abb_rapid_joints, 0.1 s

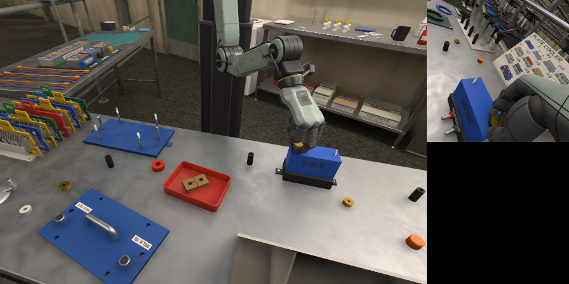R joints -35 12 104 -1 -79 1, 540 337 129, 1 0 -100, 84 55 1, 16, tips 19 36 148, 32 70 150, 7 71 149, -13 50 69. Torso joints 715. Camera 1079 192 518, -77 -16 -62, -21 98 2
MoveAbsJ [-34.6,12.1,104.4,-0.9,-79.2,1.0], vmax, fine, tool0;
g_MoveTo 15.6;
Set_thumb [19.3,35.9,147.8];
Set_index [31.9,70.4,150.1];
Set_middle [7.5,71.0,148.8];
Set_ring [-13.2,49.9,69.1];
Set_torso [714.8];

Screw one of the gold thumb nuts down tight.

MoveAbsJ [-37.8,11.9,104.7,-9.5,-80.4,13.9], vmax, fine, tool0;
g_MoveTo 0.0;
Set_thumb [21.5,57.4,140.9];
Set_index [28.6,55.9,145.1];
Set_middle [7.2,61.7,144.5];
Set_ring [-14.2,50.9,67.1];
